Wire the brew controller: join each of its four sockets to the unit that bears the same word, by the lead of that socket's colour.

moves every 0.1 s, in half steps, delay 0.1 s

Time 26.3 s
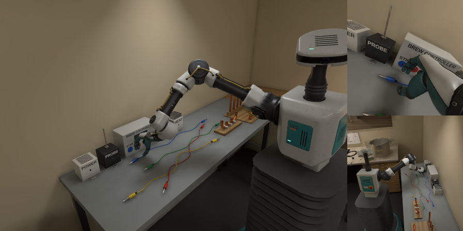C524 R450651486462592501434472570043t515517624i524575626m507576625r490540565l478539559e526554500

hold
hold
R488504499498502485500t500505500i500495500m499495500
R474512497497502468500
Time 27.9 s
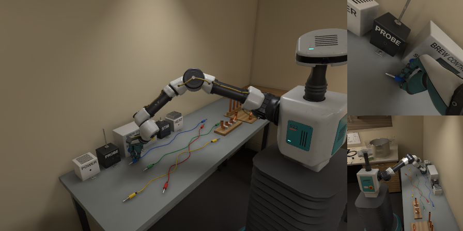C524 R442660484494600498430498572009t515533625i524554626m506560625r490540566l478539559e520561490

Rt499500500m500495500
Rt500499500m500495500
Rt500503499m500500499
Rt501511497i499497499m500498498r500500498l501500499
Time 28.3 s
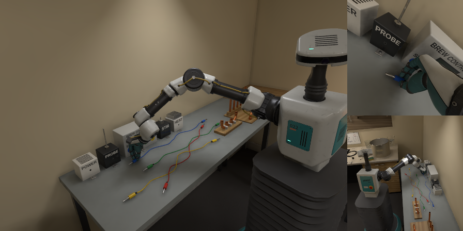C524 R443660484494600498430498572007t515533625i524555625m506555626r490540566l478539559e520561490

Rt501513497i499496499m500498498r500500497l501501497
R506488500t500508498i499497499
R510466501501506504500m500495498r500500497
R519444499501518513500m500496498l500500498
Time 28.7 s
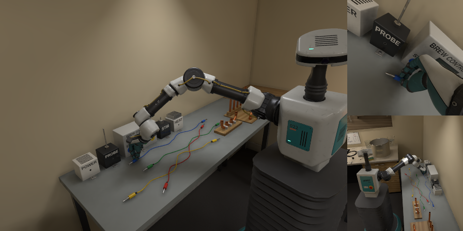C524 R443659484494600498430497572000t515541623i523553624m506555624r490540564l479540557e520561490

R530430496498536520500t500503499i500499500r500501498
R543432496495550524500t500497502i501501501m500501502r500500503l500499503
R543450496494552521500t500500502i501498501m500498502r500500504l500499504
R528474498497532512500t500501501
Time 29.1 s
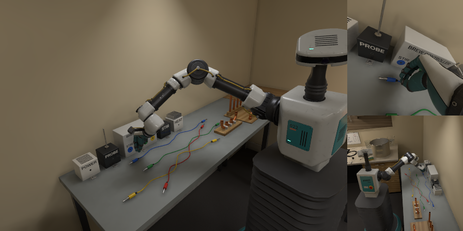C524 R449647484480598499453491588000t515541624i524553625m506554625r490540564l479539557e524553492

Rt500503499m500499499
R502498501500502500500t501510496i498495498m500495497r500500498l501501499
Rt501516494i498492497m499493496r500500497l501501497
Rt501512496i498494498m499494498r500500497
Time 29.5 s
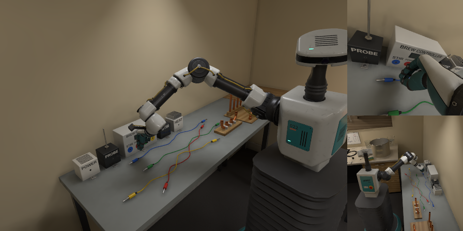C524 R450645484477597500461490592000t515543624i523551625m506551624r490541565l479539559e525551491

R504496501501498502500t501506498i499497499m500497499r500500498
R505498504504490509500t501498500i500503500m501504500l501500500
R506504508508480517500t500485501i502515501m501516501r500500502l500500502
R505516510515464521500t500476501i502522501m501521501
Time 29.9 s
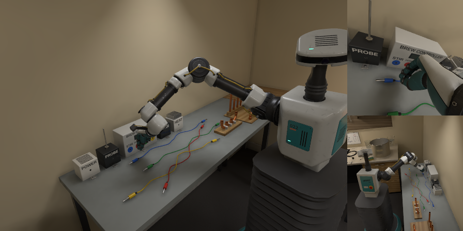C524 R450645484473596501458487590000t515542624i524552625m507553625r490541562l479540556e525551492

R505524510519452520500t500477501i500517500m500520501
R505524506515458515500t500486500i499512499r500500502l500500501
R502514501510472507500
R501504498505486504500l500499501
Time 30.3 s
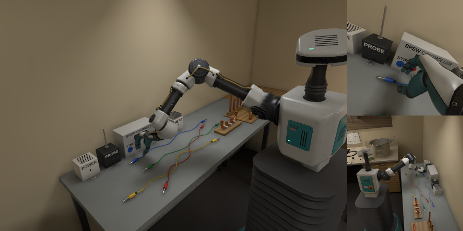C524 R450650486462592501437473573040t515519625i524573626m507575626r490540565l479540559e527553499

hold
hold
hold
R504496501
R496500501500500492500t500506500i500495500m500494500
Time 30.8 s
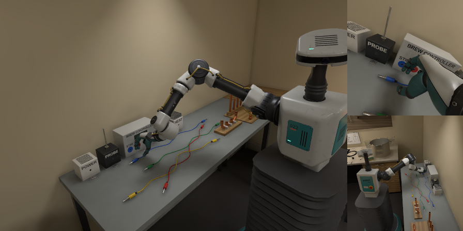C524 R450651486461592501435471570043t515518625i524575625m507576626r490540566l478539559e527554500

R482508497499500475500
R469518493498500464500t500506500i500495500m500494500
R465528492495498459500t500505500i500495500m500494500
R469530493494498463500t500505500i500495500m500494500
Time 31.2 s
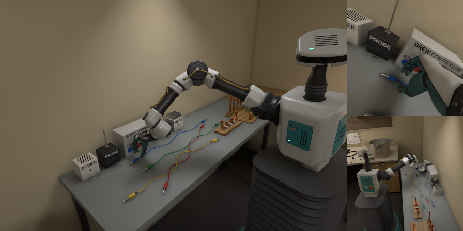C524 R446655485478598500431484570031t515524625i524570625m507569626r490540566l478539559e525555496

R481526494495498474500t500505500i500495500m500494500
R493518496498498485500t500505500i500495500m500494500
Rt500505500i500495500m500494500
R504498499t500505500i500495500m500494500
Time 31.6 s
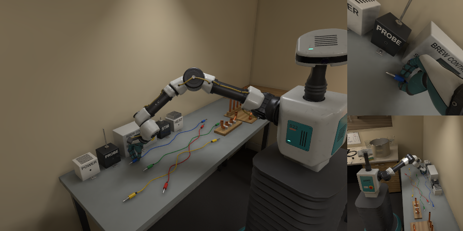C524 R443660484495600498428498570018t515530625i524564625m507562626r490540566l478539559e520561491

Rt500505500i500495500m500494500
Rt500505500i500495500m500494500
Rt500506500i499494500m500498499
Rt499501500i499494500
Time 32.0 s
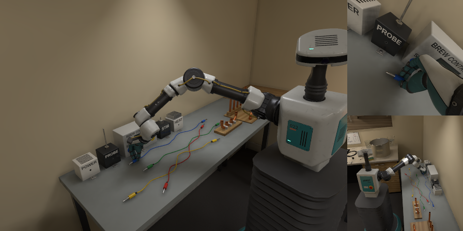C524 R443660484495600498428498570008t516534625i524558626m507556627r490540566l478539559e520561491

Ri500494500
Rt500508498i500498499m499495499
Rt501512496i499498498m499494498r500500498l501501498
Rr500500497
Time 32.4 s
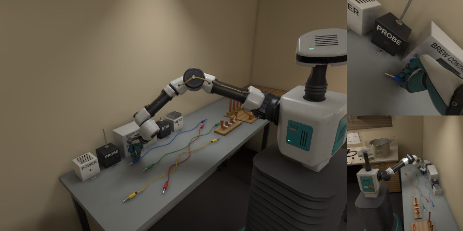C524 R443660484495600498428498570005t515534625i524554626m506555626r490540566l478539559e520561491

R504496501i499497498l501500497
R508478500499504504500t501509498m500493497r500500497l500500498
R513454499500512508500t501508498
R526434497499528516500t500505499m500497499r500501498l500501498
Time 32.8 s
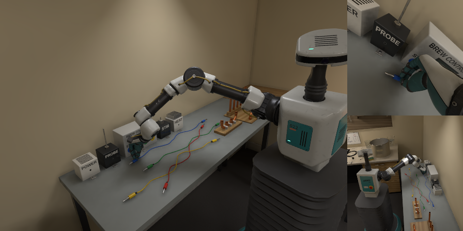C524 R443658484493600498430497571000t516542623i523553624m506551624r490540562l479539556e521560491

R538428497497544524500t500504498i499498499r500501498
R547438495495556526500t500505498m500498499r500500497l500501498
R549452495491562522500t500506497i499497499m500497498r500500497l500501498
R549466495489564518500t500507497i500496499r500501498l500501498
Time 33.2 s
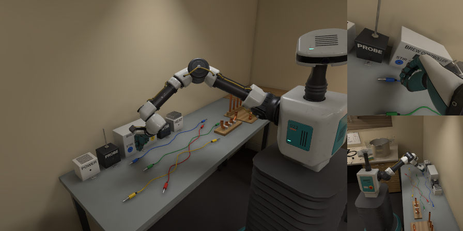C524 R450646484477597499456490589000t516543623i523553624m506551624r490541560l479541554e525552493

R551474498485564515500t501508497m499496498
R552480499484564512500t499496502i501501501m500500501r500500504l501499503
R554484501483564510500t499499502i500498501r500499508l501498507
R554488501483564510500
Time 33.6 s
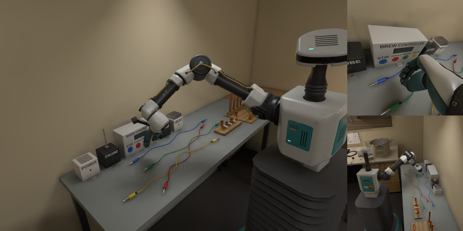C524 R459641484467595502501498600000t516542623i524553625m506551625r490541560l479540554e527548491

R554494501481564509500t500501500i499499500m500499500
R554502501479564508500t500505498i499497499m499497499r500500499l500500499
R554506501479562507500t500504498i500498499r500500497l500500497
R545510503484548506500t500504499i500498499
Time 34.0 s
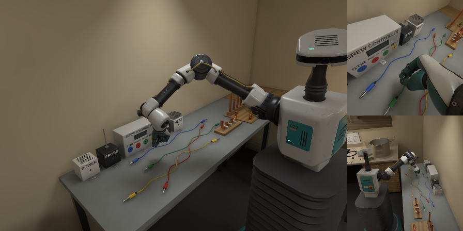C524 R470641484463593505544513589000t515542624i523552625m506550625r490541565l479539559e528548494

R532510503491532504500m500498499r500500497l500500498
R518506501495518503500l500501498
Rr499501498
hold
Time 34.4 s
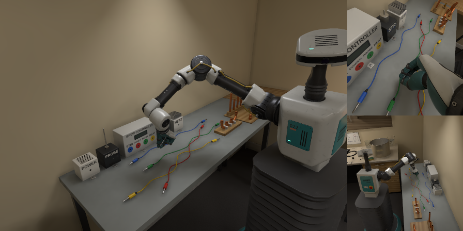C524 R475643484462592507561520577000t515542624i524552625m506550625r491541562l479540555e529550499

hold
R491492504505484497500t500502499i499500500m500500499
R481488507509468496500t500493500i501508501m501508501r500500502l500500501
R471488506516450496500t500481500i502518501m500515500r500499503l501498503
R465494506522440496500t499476500i501521500m500520500r500498504l500499504
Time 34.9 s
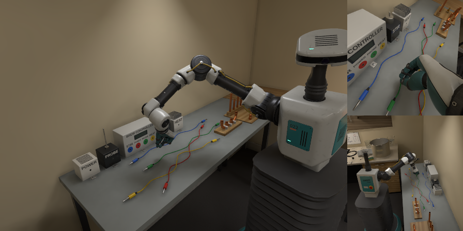C524 R473642485462593506553516583000t516542624i524554625m506552625r490541561l478540555e528549498

R461500505526434497500i499517499m500519500r500499503l501499503
R461506505526434497500t500491500r500500502l500500502
R462508503525434499500i499503500
R462510503525434499500
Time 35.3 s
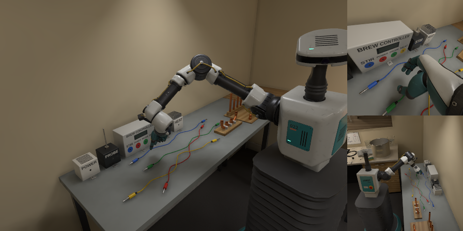C524 R465643486463593504512500599041t515519624i524575625m506574625r490540565l479539559e528548495

R464512502525432499500
R464516502525432499500
R465520500525434501500
R467522499525438501500
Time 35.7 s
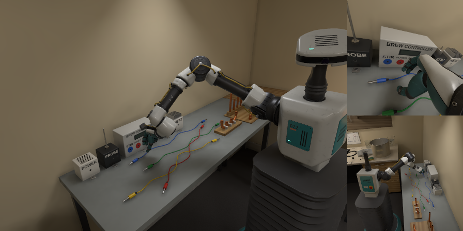C524 R457646487463593503464483592043t515518624i524576625m506576625r490540566l479539560e527550497

R476518497518452501500
R486512498512468501500
R496504499
hold
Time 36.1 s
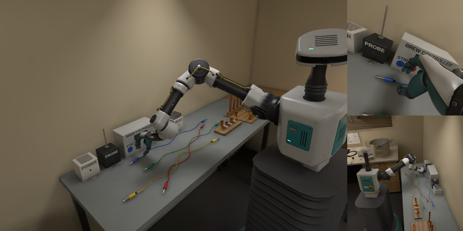C524 R451651487462592502435472571043t515518624i524576625m506576625r490540566l479539560e527554500

R502496499499500502500
hold
hold
R488504497499498483500t500506500i500495500m500495500
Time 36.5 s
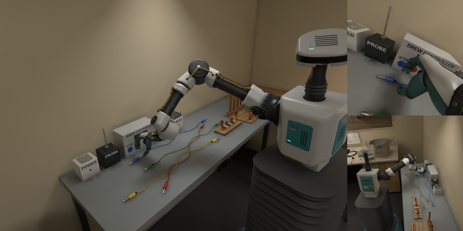C524 R450651487461592502434471569043t515518624i524576625m506576625r490540566l479539560e527555501

R473514492497498468500
R463522489495496461500t500506500i500495500m500495500
R466528488495496461500t500504500i500495500m500495500
R473526492494496469500t500504500i500495500m500495500
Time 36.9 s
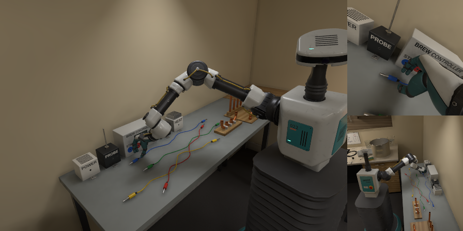C524 R446655485478598500429484569032t515523624i524571625m506571625r490540566l479539560e524556496

R485522494495498480500t500504500i500495500m500495500
R497514497499498489500t500504500i500495500m500495500
Rt500504500i500495500m500495500
R504496499500500500500t500504500i500494500m500495500
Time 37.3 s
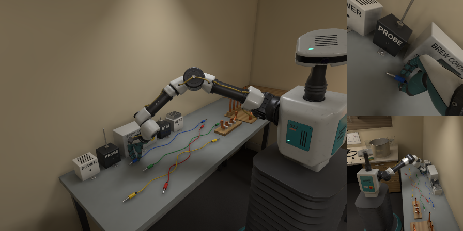C524 R443660484495600497426498568022t515528624i524565626m506565625r490540566l479539560e521561491

Rt500504500i500494500m500495500
Rt500504500i500494500m500495500
R504498501t499504500i500494500m500495500
Rt499505500i500494500m500495500
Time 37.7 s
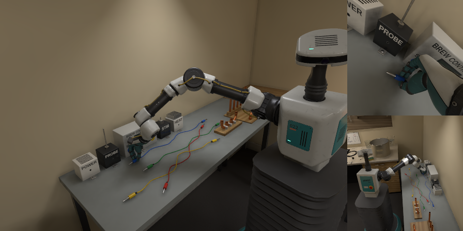C524 R443660484495600497426498568011t516533624i524558626m506559625r490540566l479539560e521561491

Rt500501500i500498500m500499500
Rt501507497i499497498m500498498r500500499l500500499
Rt501508497i499497498m500498498r500501498l500501498
Rt501510497i499495498m500495498r500500497l501500497
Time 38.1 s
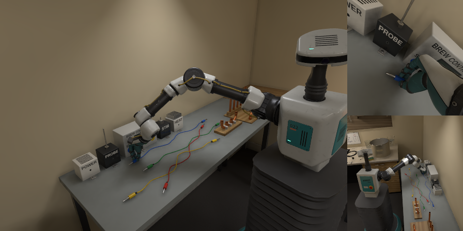C524 R443660484495600497426498568007t515534625i524555626m506557625r490540566l478539559e521561491

Ri499494498r500500497l501500497
Rt500508498r500500497l500500498
R506488500499502502500r500501498
R511466499500506506500l500501499
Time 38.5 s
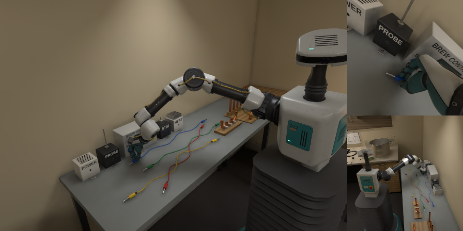C524 R443660484495600497426498568005t515535624i524555626m507556625r490540562l479539556e521561491

R517444499501516511500
R530430496499536518500t500504499
R543432496497552524500t501504499i499498500m499499500r500500499
R545448496493554523500t500500501i501500501m500498501r500499505l500499504
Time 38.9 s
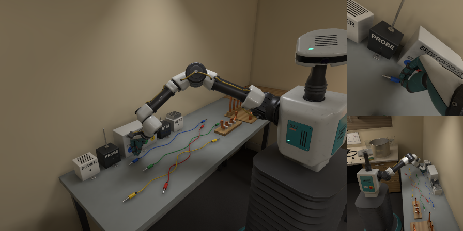C524 R445652484487599498436493577000t515541623i523551624m507552624r490541561l478540555e524555493

R528472498496536513500t500500502
Rt500501501m500499501
R502498501t500503500i500499500
Rt501506498i499497499m500497499l501500500
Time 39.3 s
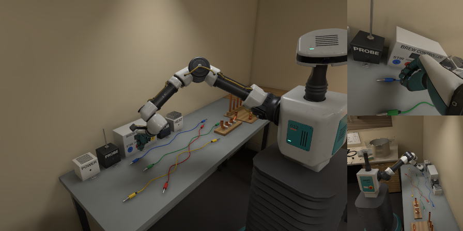C524 R450645483476597500459490590000t515540625i524551625m506551625r490540566l478539559e525550492

Rt501511496i498494498m500494497r500500497l501500498
Rt501514494i498493497m499493496r500500498
R505498504504492509500t501505497i499499499m499500498r500500498
R506502508508482517500t500489500i501513501m501514500r500500501l500500501
